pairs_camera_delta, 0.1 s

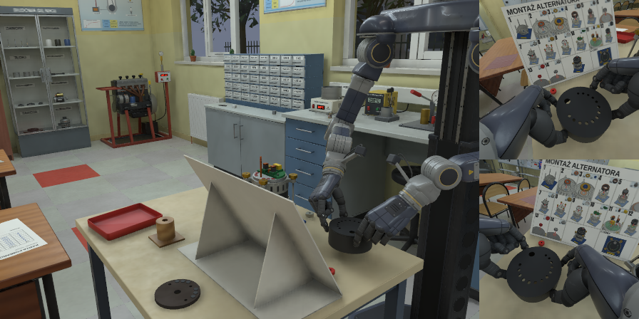R 261 174 1074, 27 95 -12, -84 17 -51, 32, tips 10 15 124, 13 80 125, 7 44 64, -10 41 57, -21 41 52. L 317 197 993, -23 76 61, 83 -18 53, 31, tips 9 -16 124, 13 -80 125, 6 -44 67, -10 -41 59, -21 -41 54. Base. Camera 1360, -3 -96 -28

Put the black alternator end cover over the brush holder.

R: position x=+5 y=-4 z=-6 rotation rx=-0.6 ry=-0.3 rz=-0.5 grip=-15 thumb thumb_x=+8 thumb_y=+10 thumb_z=-1 index index_x=+3 index_y=-10 index_z=-1 middle middle_x=+0 middle_y=+0 middle_z=-1 ring ring_x=+0 ring_y=+0 ring_z=+0 little little_x=+0 little_y=+0 little_z=+0 | L: position x=-3 y=-8 z=+5 rotation rx=+0.6 ry=+0.3 rz=+0.6 grip=-15 thumb thumb_x=+6 thumb_y=-6 thumb_z=+0 index index_x=+2 index_y=+6 index_z=+0 middle middle_x=+0 middle_y=+0 middle_z=+1 ring ring_x=+0 ring_y=+0 ring_z=+1 little little_x=+0 little_y=+0 little_z=+1 | base forward=+0 left=+0 turn_left=+0.0
